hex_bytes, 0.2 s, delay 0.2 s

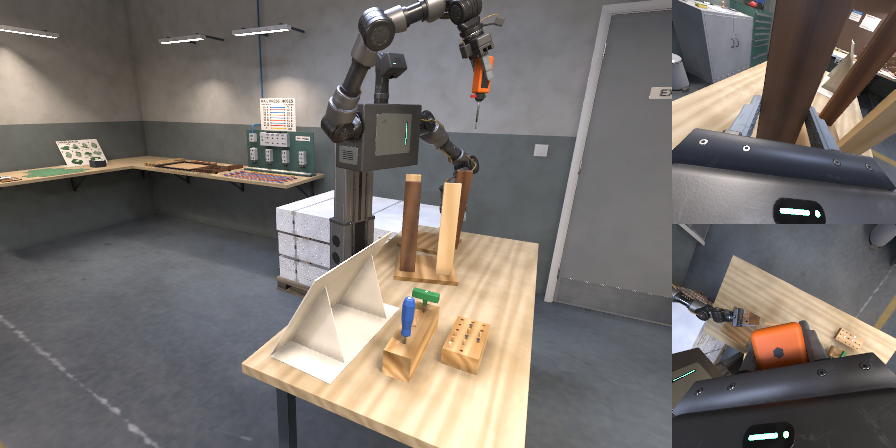R 473 -97 1269, 42 90 8, 19 0 -98, 42. L 513 441 1507, -15 18 -97, -99 -5 15, 60. Base. Camera 636, 0 30 95, 100 -1 0

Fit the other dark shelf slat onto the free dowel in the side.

800800800800800800B5E8198998A27CE89982F8C4800800800
